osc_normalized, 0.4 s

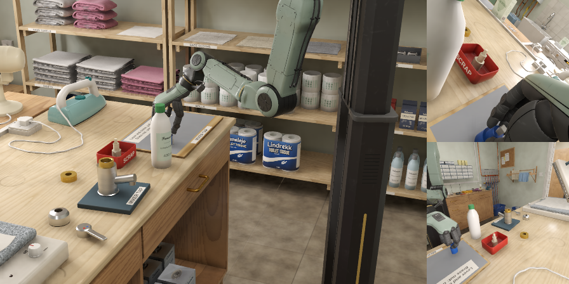R 480 -287 64, 0 0 -100, 100 7 0, 13, tips 20 37 149, 31 68 150, 8 69 150, -14 49 80. Camera 306 1645 850, 1 -92 -40, -100 -1 1

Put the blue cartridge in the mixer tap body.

[0.011, 0.008, 0.347, 0.000, 0.000, 0.000, 1.00, 0.012, 0.105, -0.044, -0.010, -0.051, -0.021, -0.003, -0.053, -0.023, 0.000, 0.000, -0.028]
